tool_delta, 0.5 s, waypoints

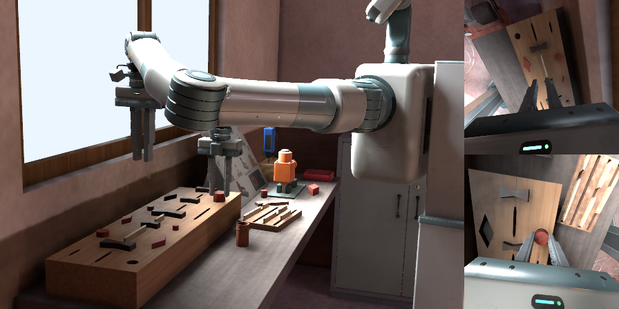R -30 414 1732, 0 100 0, 95 0 -30, 36. L -210 241 1366, 0 100 0, -90 0 44, 21. Base. Camera 528, 0 17 99, 100 -2 0

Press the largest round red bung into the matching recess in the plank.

R500499514500500500515 L500500500500500500500 B500500500
